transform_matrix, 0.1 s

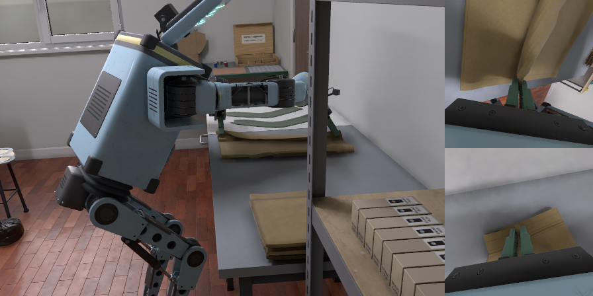R 709 -220 39, 24 -56 -79, -55 -75 36, 8. L 355 56 40, -25 -54 -80, -34 -73 60, 5. Base. Camera -410 -1437 570, 43 84 -34, 88 -47 -5
right matrix: 0.797 -0.552 0.245 0.709 -0.351 -0.753 -0.557 -0.220 0.492 0.358 -0.794 0.039; gripper: 0.008
left matrix: 0.907 -0.338 -0.251 0.355 -0.421 -0.728 -0.541 0.056 0.001 0.597 -0.803 0.040; gripper: 0.005
base: 0.000 0.000 0.000

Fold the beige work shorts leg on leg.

right matrix: 0.797 -0.552 0.246 0.710 -0.350 -0.753 -0.557 -0.218 0.493 0.358 -0.793 0.035
left matrix: 0.907 -0.339 -0.250 0.357 -0.421 -0.732 -0.536 0.062 -0.001 0.592 -0.806 0.031; gripper: 0.007
